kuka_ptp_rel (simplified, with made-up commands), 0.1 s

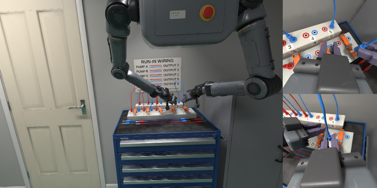R joints -16 15 -15 102 -9 -26 10, 472 -149 138, 76 31 -57, 37 -93 0, 13. L joints 43 14 -100 71 14 -29 66, 528 -81 103, 67 -47 -58, -57 -82 1, 21. Torso joints 780. Base. Camera -602 157 463, 97 2 -23, 1 -100 -5

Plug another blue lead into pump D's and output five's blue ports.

R: PTP_REL {A1 1.80, A2 -1.21, A3 -0.92, A4 -2.35, A5 0.82, A6 0.23, A7 -0.89}
R: GRIP(0.2)
L: PTP_REL {A1 -0.19, A2 2.71, A3 -0.83, A4 4.29, A5 1.64, A6 -1.43, A7 -1.19}
SET_torso({t1 1.4})
